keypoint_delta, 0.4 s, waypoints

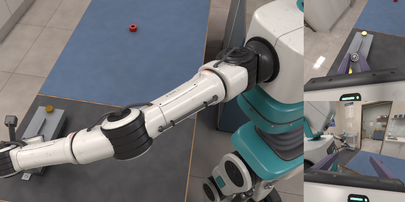R 482 455 915, -93 19 -31, -28 16 95, 128. L -379 798 500, -20 72 66, 96 0 28, 30. Base. Camera 883, 0 77 64, 100 0 0

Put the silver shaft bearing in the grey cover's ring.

R500500500 L500503498515499504488500496 B500500500
